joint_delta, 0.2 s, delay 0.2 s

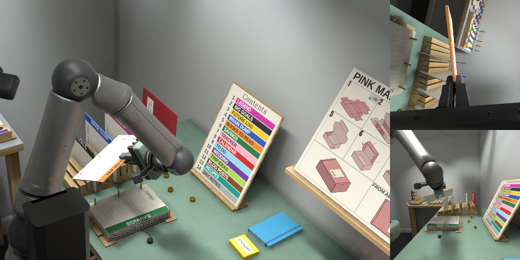R joints 66 18 -33 127 64 89 -73, 202 -335 241, 87 23 -43, 34 35 87, 2. Torso joints 493. Camera -1069 356 1282, 68 -49 -54, -56 -83 6

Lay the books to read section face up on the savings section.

R623712534532636611397498
